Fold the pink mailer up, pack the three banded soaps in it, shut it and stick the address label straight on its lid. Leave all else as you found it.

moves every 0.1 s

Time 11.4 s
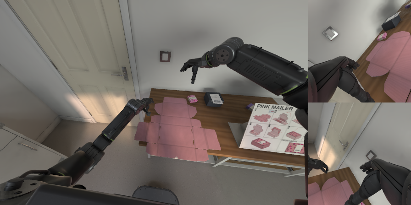C547 R543572365483598509462485591080t513490603i518589604m503590605r489590602l476588586e606547282 L493640370512597523456526414081t513510603i518411604m503410605r489410602l476412586e433615280 E507546

R521559516509498507500e503575491
R530563512508501505500e502570485
R539566508507504503500e501568477
R546568502506506501500e500563473
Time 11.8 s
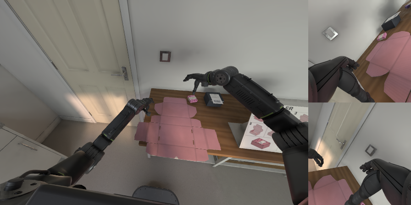C547 R554596371476595519463473589080t513490603i518589604m503590605r489590602l476588586e607572277 L493640370512597523456526414081t513510603i518411604m503410605r489410602l476412586e432615280 E507546

R551569496505508499500e500557468
R553568490504509496500e499549466
R553566484503509495500e499542465
R551561480501509493500e498535466
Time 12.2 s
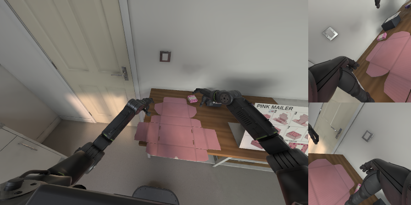C546 R573621368481595525472470591080t513490603i518589604m503590605r489590602l476588586e607590265 L493640370512597523456526414081t513510603i518411604m503410605r489410602l476412586e432615280 E507546

R547555477500508493500e498529469
R542546477499507493500e498523473
R535538479499506493500e498518477
R526528483499505494500e498513483
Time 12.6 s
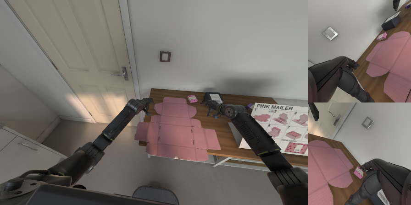C546 R588637361491596526477473593080t513490603i518589604m503590605r489590602l476588586e607599255 L493640370512597523456526414081t513510603i518411604m503410605r489410602l476412586e432615281 E507546

R517518487e498508489
R509509492
hold
hold
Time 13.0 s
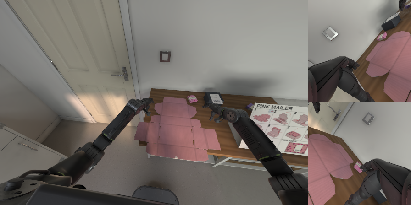C546 R592641358494597525478474594080t513490603i518589604m503590605r489590602l476588586e607601251 L493640370512597523456526414081t513510603i518411604m503410605r489410602l476412586e432615281 E507546

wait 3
R498498499
R498498498
R498498498
hold
hold
